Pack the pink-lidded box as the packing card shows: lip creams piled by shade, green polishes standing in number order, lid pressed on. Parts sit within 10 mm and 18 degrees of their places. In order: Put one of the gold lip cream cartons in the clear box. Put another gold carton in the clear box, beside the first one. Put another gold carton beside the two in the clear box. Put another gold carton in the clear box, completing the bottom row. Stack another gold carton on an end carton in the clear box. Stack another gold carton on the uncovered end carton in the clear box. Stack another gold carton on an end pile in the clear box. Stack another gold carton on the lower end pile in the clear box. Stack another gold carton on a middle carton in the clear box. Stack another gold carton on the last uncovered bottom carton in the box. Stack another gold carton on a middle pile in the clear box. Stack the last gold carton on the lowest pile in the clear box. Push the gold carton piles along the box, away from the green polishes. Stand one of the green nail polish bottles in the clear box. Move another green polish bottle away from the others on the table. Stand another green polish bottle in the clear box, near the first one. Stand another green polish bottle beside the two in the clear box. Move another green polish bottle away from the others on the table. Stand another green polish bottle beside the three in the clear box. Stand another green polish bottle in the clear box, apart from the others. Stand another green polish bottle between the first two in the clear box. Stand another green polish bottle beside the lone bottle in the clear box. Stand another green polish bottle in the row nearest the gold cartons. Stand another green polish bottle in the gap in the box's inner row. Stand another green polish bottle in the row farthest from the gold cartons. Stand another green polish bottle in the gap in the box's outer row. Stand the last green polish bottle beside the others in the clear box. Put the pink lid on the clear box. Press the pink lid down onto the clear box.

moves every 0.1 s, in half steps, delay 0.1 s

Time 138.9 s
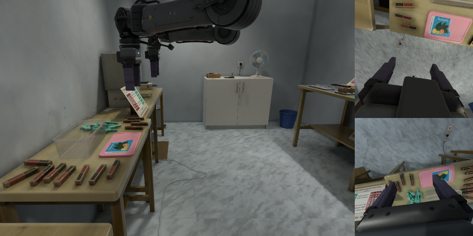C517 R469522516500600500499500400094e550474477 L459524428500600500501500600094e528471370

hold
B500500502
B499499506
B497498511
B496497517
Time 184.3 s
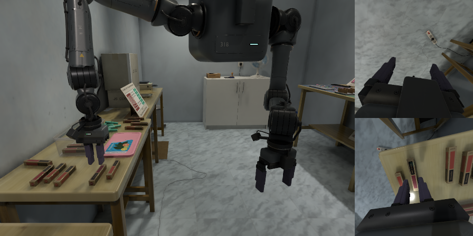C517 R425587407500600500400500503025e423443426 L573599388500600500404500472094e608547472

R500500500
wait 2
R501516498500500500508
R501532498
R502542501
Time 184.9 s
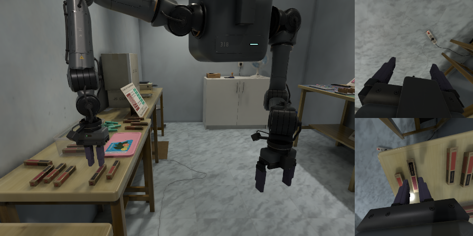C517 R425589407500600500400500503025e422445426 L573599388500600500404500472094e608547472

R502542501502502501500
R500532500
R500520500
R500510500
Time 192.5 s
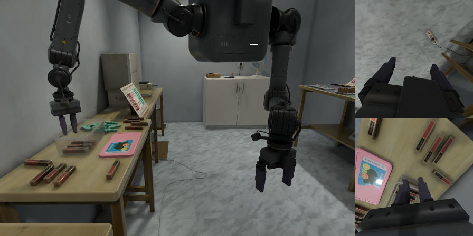C517 R391570432499600500419500442025e427433426 L573599388500600500404500472094e608547472

R521556403500568500500
R520560413500562500500
R516552429500548500500
R511538448499536502500
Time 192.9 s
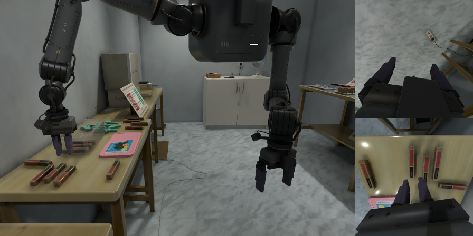C517 R396582412500600500401500488025e423441427 L573599388500600500404500472094e608547472

R505522470499522502500
R503510486500510500500
R500504496
hold
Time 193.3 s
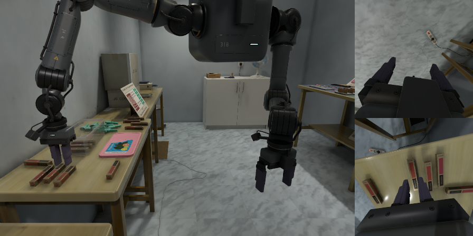C517 R397586406500600501400500502025e421447428 L574599388500600500404500472094e608547472

hold
R501514498497500501508
R501530496500502500500
R501542496500502500500
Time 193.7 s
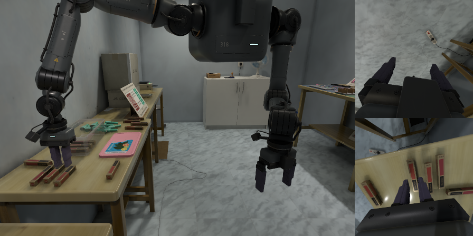C517 R397589405500600500400500503025e421448428 L573599388500600500404500472094e608547472

R501544498
R500536500
R500522500
hold
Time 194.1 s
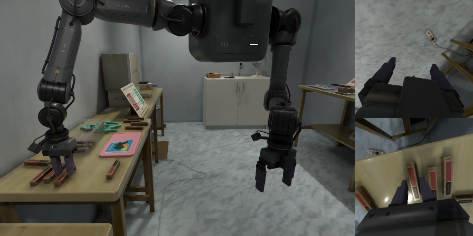C517 R397597405500600500400500503033e419457429 L574599388500600500404500472094e608547472

hold
hold
R500500500
R500500500500500500493
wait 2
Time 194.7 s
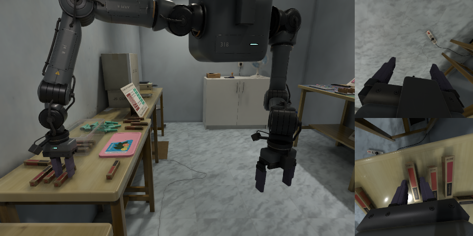C517 R397598405500600500400500503033e419458429 L573599388500600500404500472094e608547472

hold
R500500500500500500493
hold
R500500500500500500493
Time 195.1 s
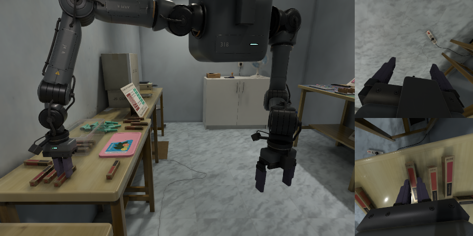C517 R397597405500600500400500503019e419458429 L573599388500600500404500472094e608547472

hold
R500498500
R500480500
R500458500
